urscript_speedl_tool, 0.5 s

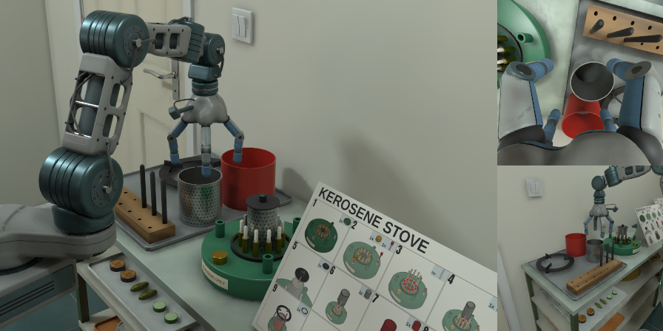R -91 574 1369, 0 100 0, -7 0 100, 125, tips 0 -72 158, 72 0 157, 0 72 157, -73 0 157. Camera 752, 1 40 92, 100 -2 0

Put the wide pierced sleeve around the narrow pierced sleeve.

speedl(in_tool([0.026, 0.042, 0.041, 0.00, 0.00, 0.00]), a=5)
rq_move(56)
set_thumb([0.000, 0.000, 0.000])
set_index([0.000, 0.000, 0.000])
set_middle([0.000, 0.000, 0.000])
set_ring([0.000, 0.000, 0.000])
